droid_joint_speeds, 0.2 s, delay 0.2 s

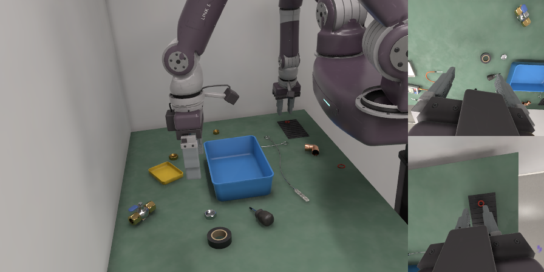R joints 75 57 31 90 3 -11 0, 158 -574 863, 5 -24 -97, -98 -19 0, 32. L joints -5 27 21 101 0 31 5, 442 154 1071, 0 0 -100, 0 -100 0, 94. Torso joints 866. Base. Camera 349 881 1476, 8 -90 -43, -99 -5 -10

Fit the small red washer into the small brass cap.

[0.05, 0.06, -0.02, -0.08, -0.06, 0.04, 0.01, 0.66, 0.00, 0.00, 0.00, 0.00, 0.00, 0.00, 0.00, 0.00, 0.000, 0.000, 0.000, 0.00]
